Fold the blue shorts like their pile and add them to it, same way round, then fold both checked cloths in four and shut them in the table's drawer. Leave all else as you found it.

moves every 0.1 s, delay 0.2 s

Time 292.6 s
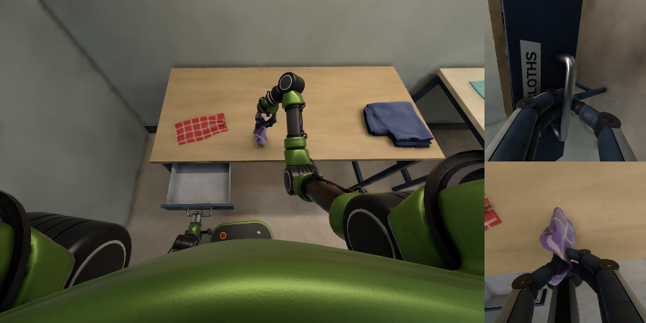C564 R525668383500600499600500499000t500493646i512509647m488511647e550640301 L444732285497556583502583444000t500507644i512499644m488501645e437630183

R490497475
R486497467502499501500
R484497461
R483497460502499501500
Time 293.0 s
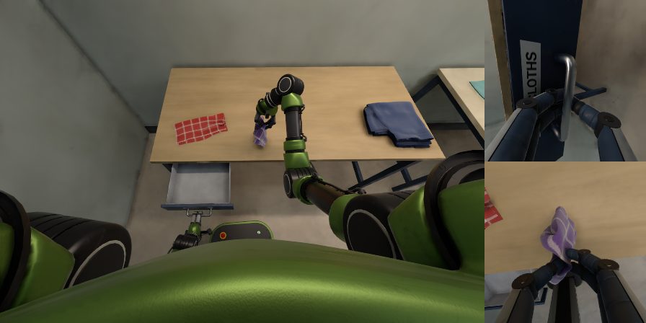C564 R523667377500600500600500499000t500493646i512509647m488511647e550643295 L444732285497556583502583444000t500507644i512499644m488501645e437630183

R483498460
R483499460501499500500
R483499460501499500500
R482499460
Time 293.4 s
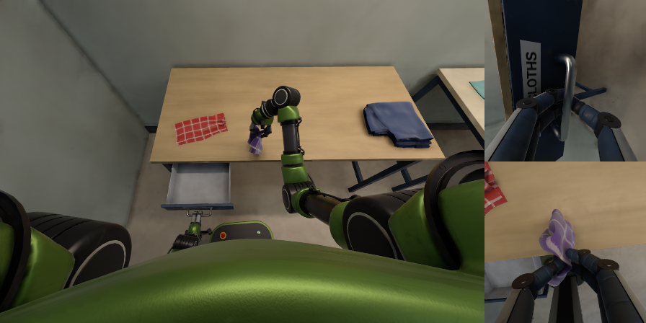C564 R517666364499600502600501500000t500493646i512509647m488511647e549648284 L444732285497556583502583444000t500507644i512499644m488501645e437630183

R482500460
R482501460
R483503460500499500500
R483505460
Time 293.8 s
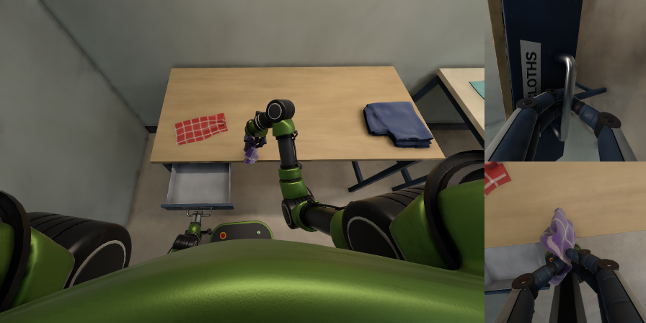C564 R511667350500600504600500501000t500493646i512509647m488511647e549651273 L444732285497556583502583444000t500507644i512499644m488501645e437630183

R483508461
R483511462500499500500
R485517466
R487524471500499501500
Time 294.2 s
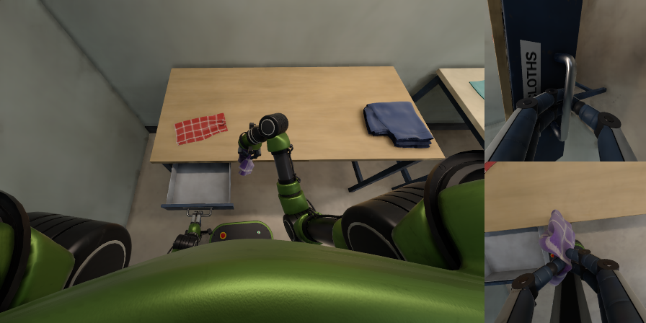C564 R505669337500600504600500501000t500493646i512509647m488511647e552652262 L444732285497556583502583444000t500507644i512499644m488501645e437630183

R491531479500499501500
R495537486
R497540492
R498542494
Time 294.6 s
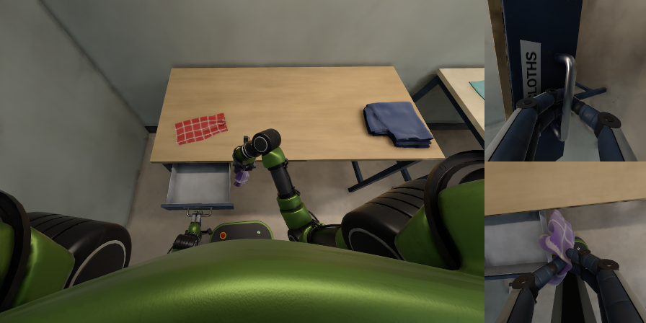C564 R501678328499600504600500503000t500493646i512509647m488511647e555653253 L444732285497556583502583444000t500507644i512499644m488501645e437630183

R496542495500500500500
R493541496500500499500
R485537498500500497500
R477532498501500495500
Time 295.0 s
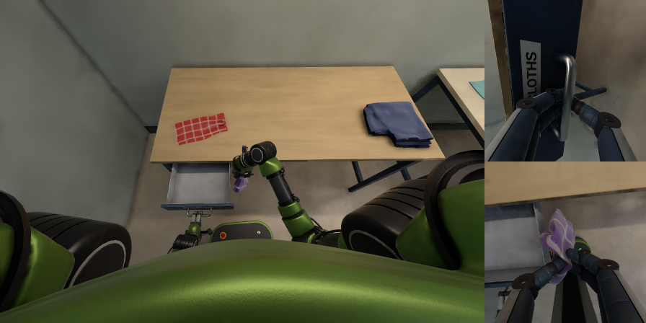C564 R500691326500600503600500503000t500493646i512509647m488511647e557653250 L444732285497556583502583444000t500507644i512499644m488501645e437630183

R469525499501500493500
R464519499501500493500
R460514499500500492500
R459510498500500492500
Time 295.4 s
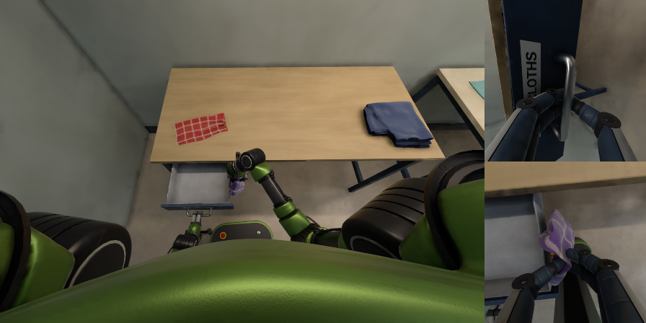C564 R491704325507600504600493503000t500493646i512509647m488511647e554653255 L444732285497556583502583444000t500507644i512499644m488501645e437630183

R460506498500500493500
R464504498501500494500
R472501499501500496500
R480500499501500497500
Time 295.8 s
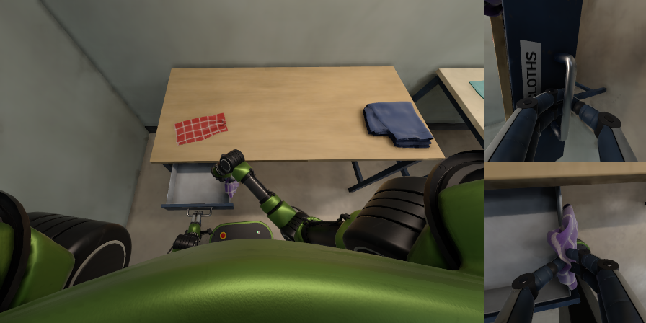C564 R477708325517599504599483503000t500493646i512509647m488511647e546652263 L444732285497556583502583444000t500507644i512499644m488501645e437630183

R489499499
hold
R499499499
hold
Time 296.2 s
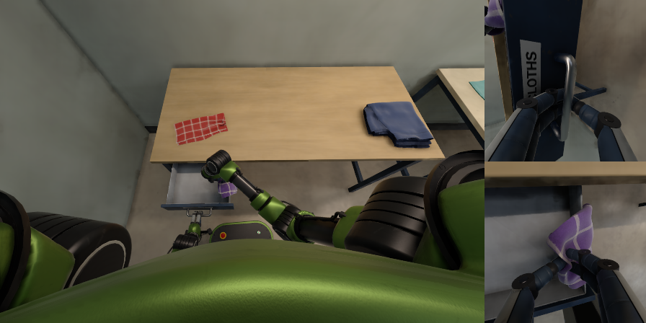C564 R470708324520598505598479503000t500494646i512509647m488511647e542651266 L444732285497556583502583444000t500507644i512499644m488501645e437630183

hold
hold
hold
hold
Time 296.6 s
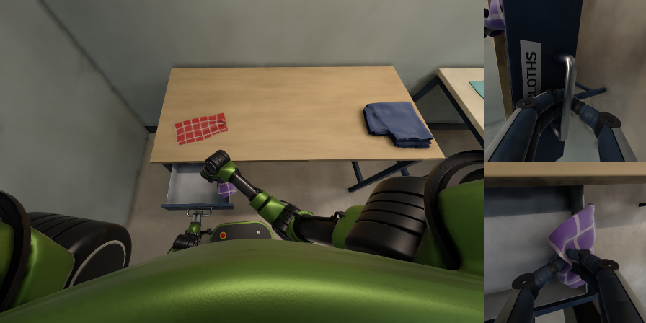C564 R470708325520598505598480503000t500494646i512509647m488511647e541651266 L444732285497556583502583444000t500507644i512499644m488501645e437630183

hold
hold
R497501499500500499500
R493504499
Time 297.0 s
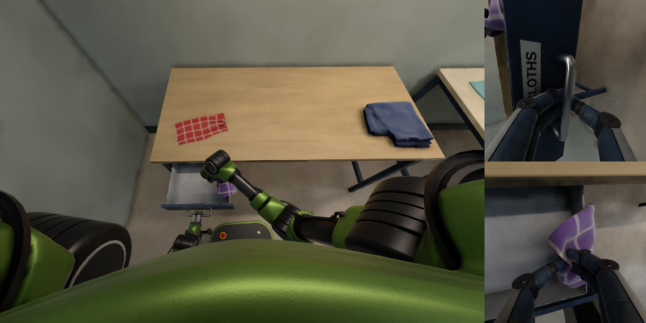C564 R470708325520598505598480503000t500494646i512509647m488511647e541651266 L444732285497556583502583444000t500507644i512499644m488501645e437630183

R486507499500500498500
R482511499500500497500
R479512499500500496500
R479514498500500496500
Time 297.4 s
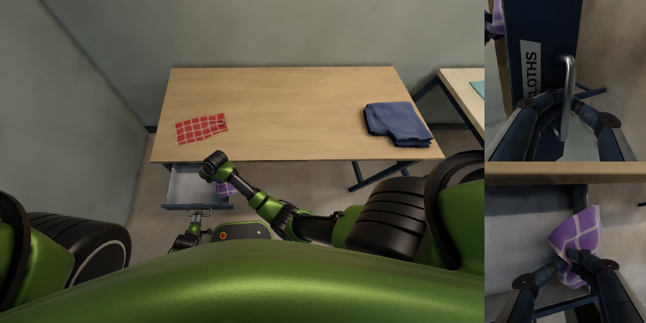C564 R467710324522597505597478503000t500494646i512509647m488511647e538650268 L444732285497556583502583444000t500507644i512499644m488501645e437630183

R479515498500500496500
R479516499500500497500
R481517499500500498500
R482518499500500498500
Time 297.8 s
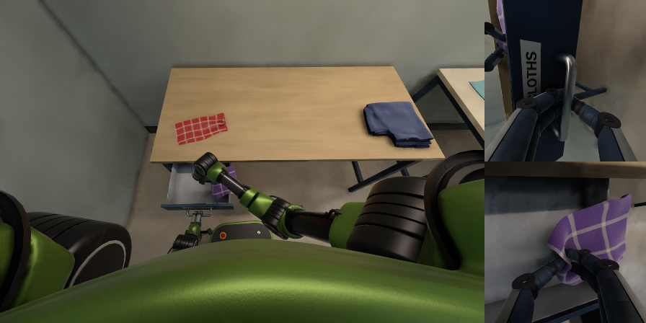C564 R460715324527596504596472503000t500494646i512509647m488511647e530647272 L444732285497556583502583444000t500507644i512499644m488501645e437630183

R483519499
R484518498500500499500
R487515498
R492510499
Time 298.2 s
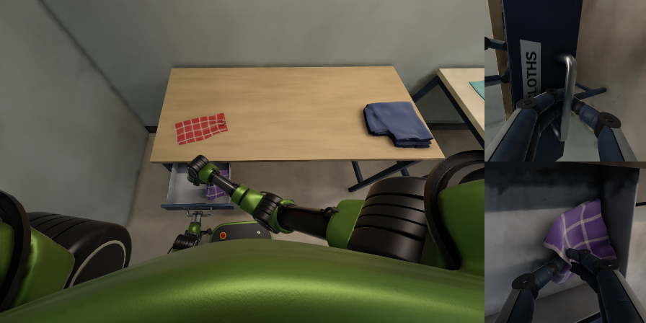C564 R453722324530595504595470503000t500494646i512509647m488511647e522644276 L444732285497556583502583444000t500507644i512499644m488501645e437630183

R496505499 Lt500480489
hold
hold
hold
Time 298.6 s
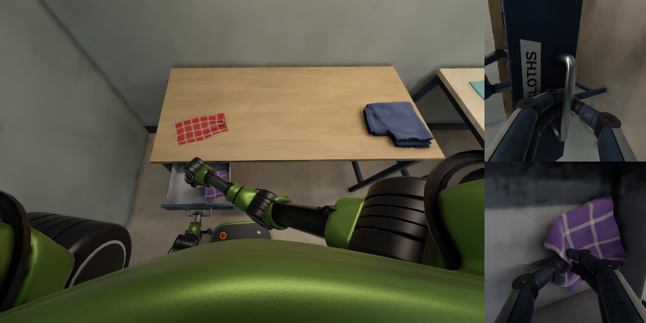C564 R450726324530595504595469503000t500494646i512509647m488511647e519643277 L444732285497556583502583444000t500507644i512499644m488501645e437630183

hold
hold
hold
R502499499
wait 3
R500499500501502499500
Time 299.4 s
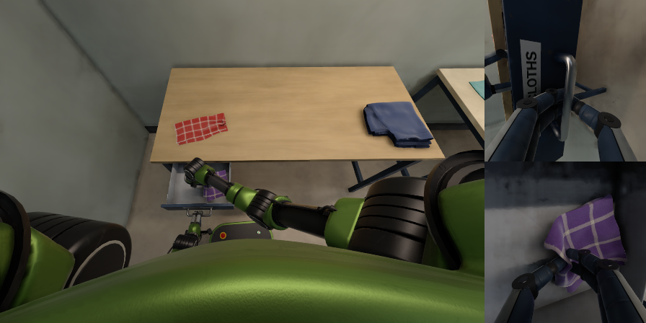C564 R450726324530595504595470503000t500494646i512509647m488511647e520643277 L444732285497556583502583444000t500507644i512499644m488501645e437630183

R498500500501503499500
R496500500502506500500
R496502499503507500500
R495503499503508500500
R495504500503508500500
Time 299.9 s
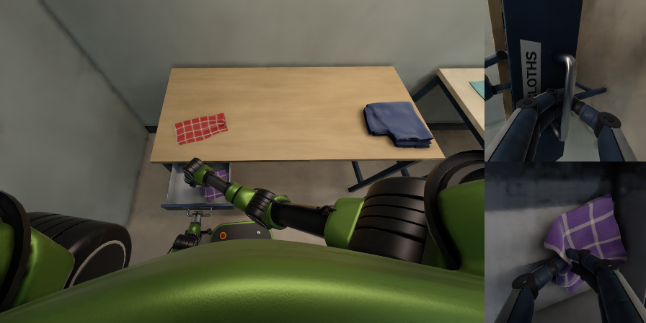C564 R449726324531595504595469498000t500494646i512509647m488511647e518642277 L444732285497556583502583444000t500507644i512499644m488501645e437630183

R495506500503508500500
R495507500503507501500
R496507499
R498505499501503500500
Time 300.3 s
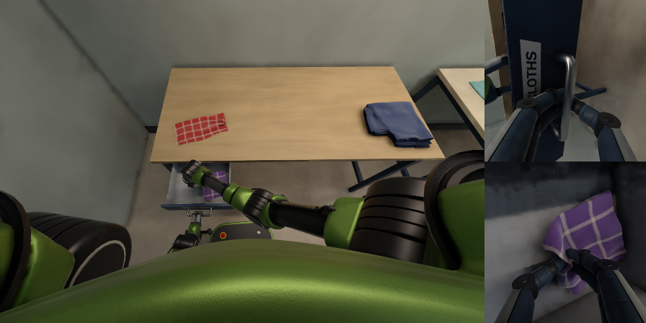C564 R447728324532595504594469489000t500494645i512509647m488511647e516641278 L444732285497556583502583444000t500507644i512499644m488501645e437630183

R500502499501501500500
hold
R501500499
hold
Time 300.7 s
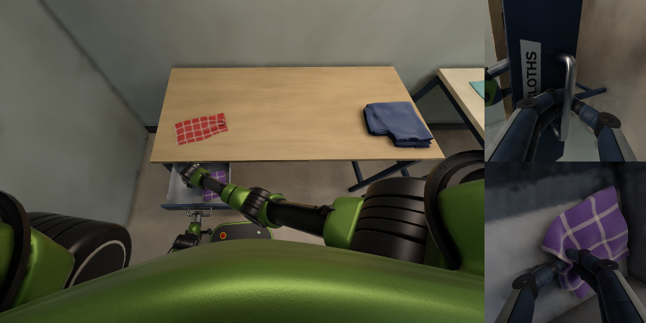C564 R446730324532595504594469484000t500494645i512509647m488511647e515640278 L444732285497556583502583444000t500507644i512499644m488501645e437630183

hold
R501499500t500515492i500488495
R500498500t500503497i500498498m500498498
R500495499499500502500t500480501i500518501m500517501
R498492499499500504500t500464500i500525500m500531500
R496487499499500507500t500466501i500531500
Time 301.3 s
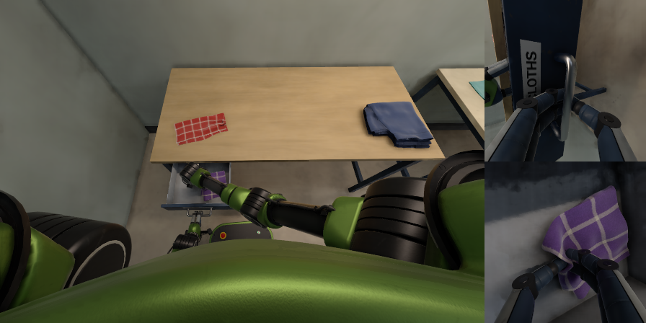C564 R446730324531595505594470484000t500493645i512510646m488511646e515640278 L444732285497556583502583444000t500507644i512499644m488501645e437630183

R493481499500499509500t500478499m500519499
R496476499500499509500
R499473499500498507500
R502472499500498506500
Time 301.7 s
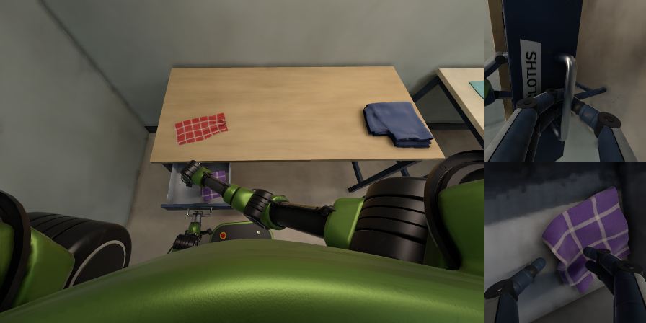C564 R444725324523597504596478485065t500458646i512540647m488541647e520643276 L444732285497556583502583444000t500507644i512500644m488501645e437630183

R503472499500498504500
R504472498499499504500
R505472498499499504500
R507472498499498504500
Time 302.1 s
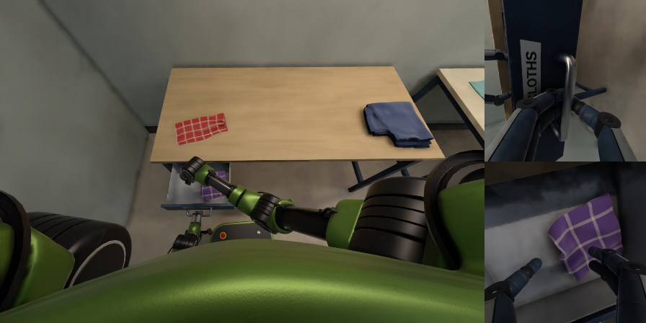C564 R444715324516599504598484487070t500456645i512542646m488543647e525646273 L444732285497556583502583444000t500507644i512500644m488501645e437630183

R510473498500498504500
R513474499500498504500
R517476499500499503500
R519478500500499503500
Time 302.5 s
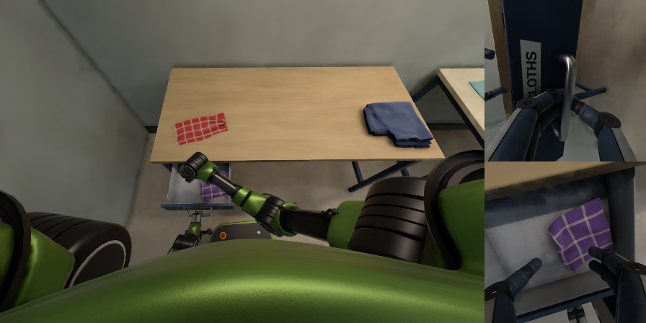C564 R446706324511599504599489489070t500456645i512542646m488543647e530648271 L444732285497556583502583444000t500507644i512500644m488501645e437630183

R520480499500499503500
R519481499
R518483499500499502500
R515486499
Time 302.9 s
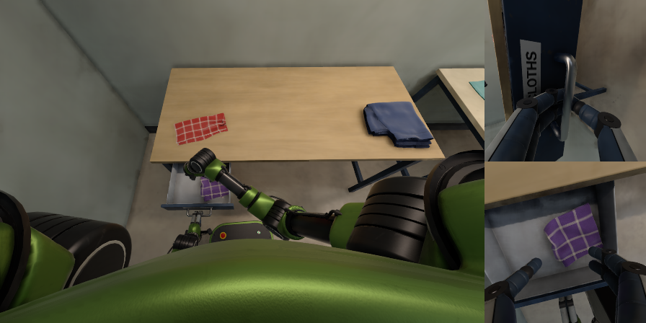C564 R451699324508600504599493490070t500456645i512542646m488543647e534649269 L444732285497556583502583444000t500507644i512500644m488501645e437630183

R511490499500499501500
R506494499
hold
hold
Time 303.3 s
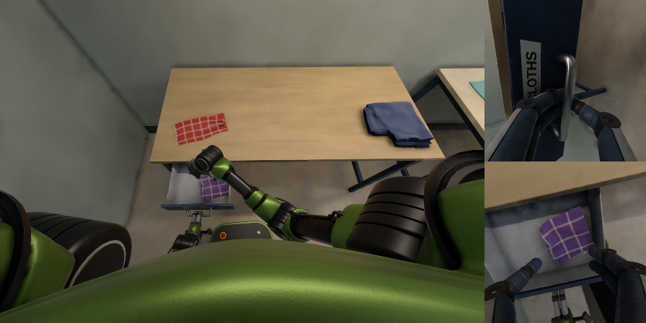C564 R457694324505600504600495491070t500456645i512542646m488543647e538650267 L444732285497556583502583444000t500507644i512500644m488501645e437630183

hold
L501499499
hold
hold
hold
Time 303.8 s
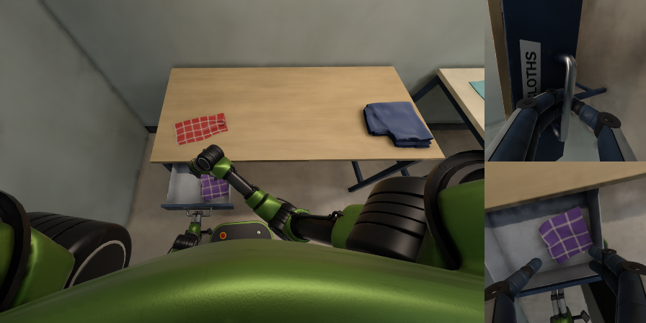C564 R457694324505600504600495492070t500456645i512542646m488543647e538650268 L444732285497556583502583444000t500506644i512499644m488501645e437630183

L501499500500500500500
Lm500511494
L501499499
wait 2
Lt500490495i500504498m500506497
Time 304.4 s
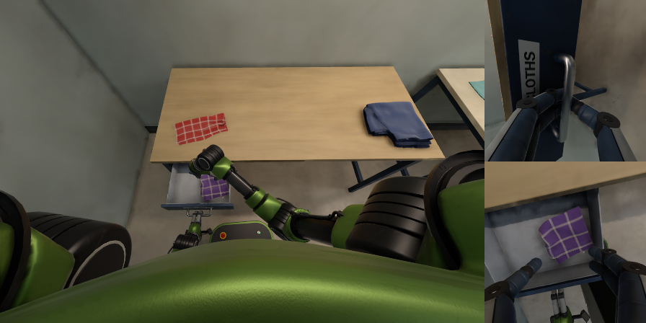C564 R457694324505600504600495492070t500456645i512542646m488543647e538650268 L444732285497556583502583444000t500505644i512499644m488501645e437631184

Lt500501500i500501500m500501500
Lt500503500i500496500m500495500
Lt500509501i500489501m500487501
Lt500517501i500485501m500483501
Lt500519501i500481502m500480501
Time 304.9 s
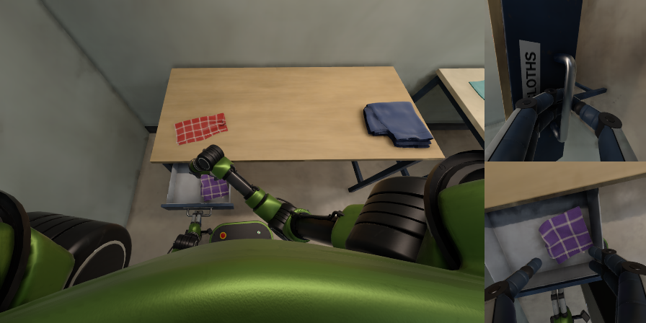C564 R457694324505600504600495492070t500456645i512542646m488543647e538650268 L444732285497556583502583445000t500508644i512497644m488498645e437630184

Lt500511501i500486502m500486501
Li500491501
hold
Lm500497501
